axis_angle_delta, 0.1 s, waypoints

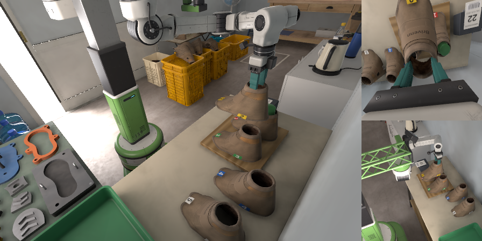R 730 193 330, 0 1 -100, 3 100 1, 46. Base. Camera 987 -451 701, -58 51 -63, 71 70 -9

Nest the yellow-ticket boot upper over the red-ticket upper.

position: 2.0 5.1 0.5; rotation: -0.21 0.03 -0.98 3.4; gripper: 5.2
base: 0.0 0.0 0.0
